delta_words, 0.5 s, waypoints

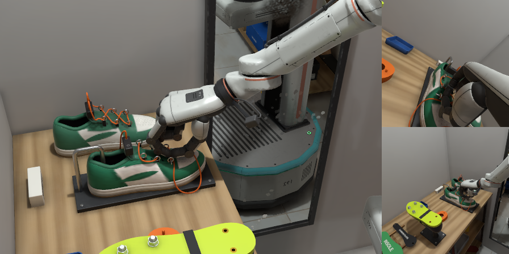R -52 841 954, -27 96 -2, -96 -27 -5, 0, tips 24 58 155, 26 76 156, 9 64 89, -15 61 79, -31 59 72. Base. Camera 918, 0 62 78, 100 0 0

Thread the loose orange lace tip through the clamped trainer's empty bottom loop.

R down 1 near 1 tipnear 1t502507495i502494495m500501505r500497504l501499502 B500500500
